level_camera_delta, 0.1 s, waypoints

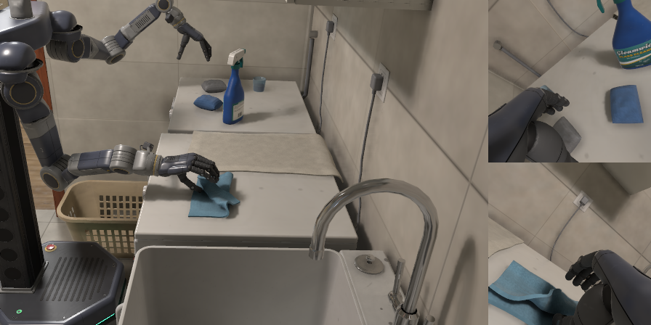R -70 703 1185, 71 71 -1, 71 -71 -2, 51, tips 15 14 124, 21 80 125, 4 80 125, -13 80 122, -28 82 109. L -176 566 1937, 0 100 0, -100 0 -4, 96, tips 15 12 123, 21 -106 124, 4 -106 125, -13 -107 122, -28 -104 102. Camera 744, 2 47 88, 100 -5 0

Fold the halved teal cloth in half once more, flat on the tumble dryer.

R500498500500500501499t500500500i500500500m500500500r500501500l500501500 L500500500500500500500
